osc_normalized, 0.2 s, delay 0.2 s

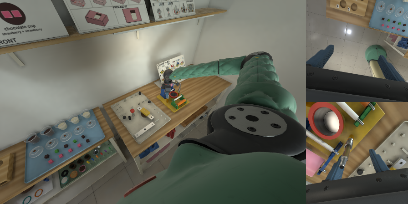R 629 -598 143, 0 0 -100, -80 59 0, 60. L 624 634 594, 0 0 -100, 0 -100 0, 110. Base. Head -38 47. Camera 122 -49 831, 54 -42 -73, -61 -79 0

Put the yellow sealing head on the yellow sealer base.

[0.025, 0.287, -0.066, -0.003, 0.002, -0.238, -0.09, 0.005, 0.003, -0.004, 0.000, 0.000, 0.000, -1.00, 0.000, 0.000, 0.000, 0.000, 0.000]
